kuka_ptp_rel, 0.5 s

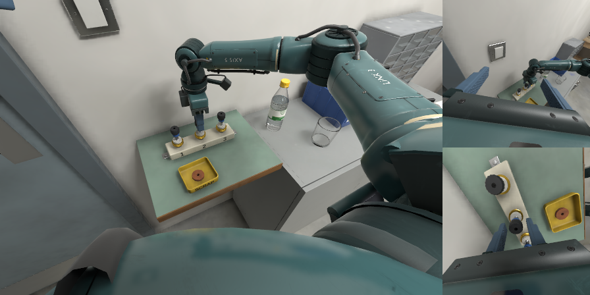R joints 89 33 -97 79 -90 82 147, 543 -184 103, 1 0 -100, -98 19 -1, 42. L joints 81 48 -36 127 -104 72 26, 435 90 476, 67 -67 -33, -73 -68 -10, 110. Torso joints 435. Base. Head -27 49. Camera 99 -36 510, 58 -30 -75, -46 -89 0

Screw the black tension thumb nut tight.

R: PTP_REL {A1 3.02, A2 1.11, A3 1.25, A4 1.88, A5 1.30, A6 3.14, A7 -0.90}
R: GRIP(44.6)
L: PTP_REL {A1 0.03, A2 -0.01, A3 0.00, A4 0.05, A5 -0.01, A6 0.03, A7 0.06}
